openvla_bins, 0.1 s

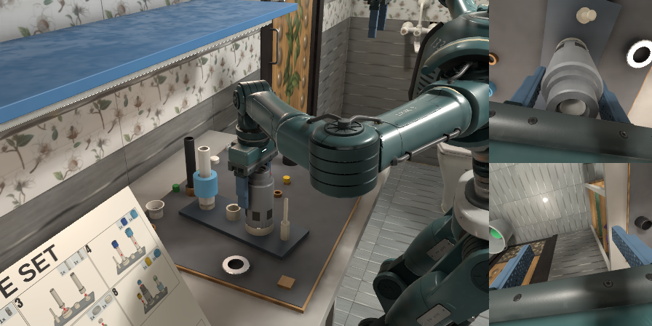R 375 -379 1247, 1 89 46, -45 41 -79, 110. L 20 64 914, 1 89 46, -58 38 -72, 68. Base. Camera 1427, -1 -89 -46

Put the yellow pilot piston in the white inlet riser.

128 128 128 128 128 128 255 119 124 134 128 128 129 157 128 128 128
